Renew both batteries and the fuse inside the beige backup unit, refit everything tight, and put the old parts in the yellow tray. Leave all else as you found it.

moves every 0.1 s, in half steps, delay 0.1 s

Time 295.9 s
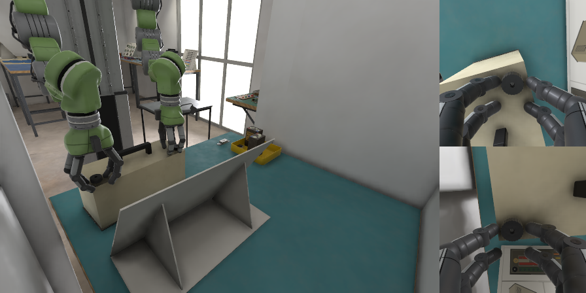C527 R429584360500600500560500580031t518476647i518524647m482523646r482477647e377534416 L464584410500600500562500422031t518524647i518477647m482477647r482523646e433526481

R502498520500378500500 L515498494500378500500
R498500521500378500500 L517500500500376500500
R495498521500378500500 L518498502500376500500
R489498520500376500500 L517498507500376500500
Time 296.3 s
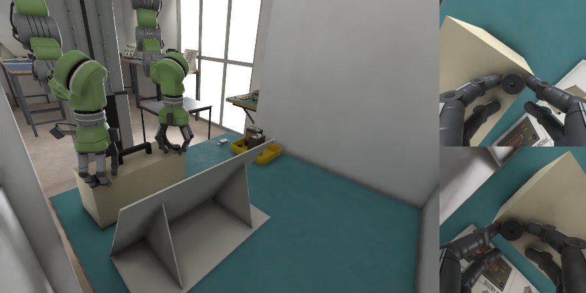C527 R429584364500600500476500597031t518476647i518524647m482523646r482477646e376533419 L468584409500600500600500499031t518524647i518477647m482476647r482523646e436527479

R485498517500376500500 L517498510500376500500
R483500514500376500500 L513498515500376500500
R481498508500376500500 L511498516499378498500
R481498504501376502500 L506500520500378500500
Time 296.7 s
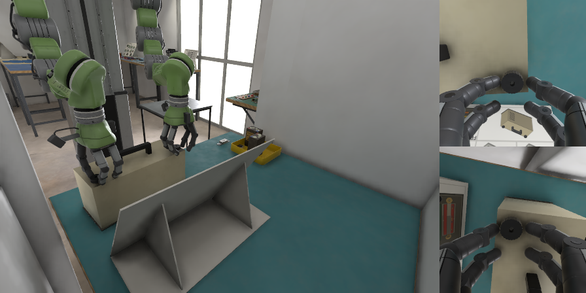C527 R427584367500600500409500542031t518476647i518524647m482523646r482476646e373533422 L471584410500600500563500578031t518524647i518477647m482476647r482523646e437529479

R481498501501378502500 L503500522500378500500
R482498498500386500500 L499500520500384500500
R485498496500400500500 L497500517500398500500
R491500497500436500500 L498498511500436500500
